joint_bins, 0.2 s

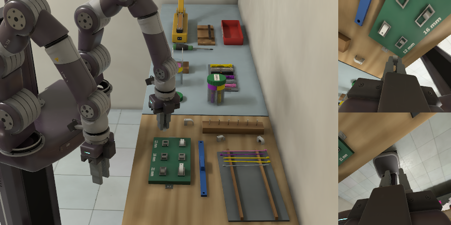R joints -5 -6 33 125 0 28 5, 306 -167 117, 1 0 -100, 0 -100 0, 24. L joints 4 7 33 121 -13 24 -32, 309 227 69, -9 9 -99, -64 -76 -1, 12. Torso joints 656. Base. Camera 929 -1055 920, -37 79 -49, 91 42 0

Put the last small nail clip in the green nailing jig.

128 128 128 128 128 128 128 66 111 137 129 122 117 122 102 0 128 128 128 128
